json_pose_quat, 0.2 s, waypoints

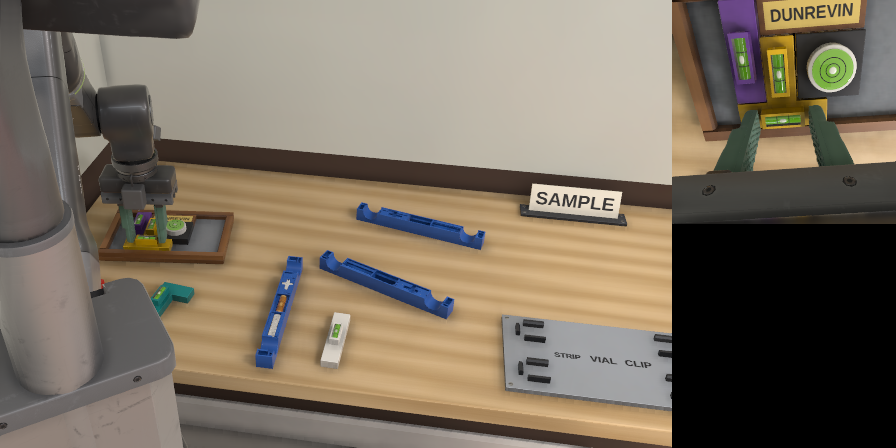R 481 -201 41, 0 0 -100, -48 -87 0, 41. Camera -533 10 760, 71 -40 -57, -48 -88 2
{"arm": {"position": [0.481, -0.201, 0.041], "rotation": [0.001, -0.968, 0.250, 0.001], "gripper": 0.041}}

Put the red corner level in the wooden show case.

{"arm": {"position": [0.466, -0.186, 0.062], "rotation": [0.001, -0.964, 0.267, 0.001]}}
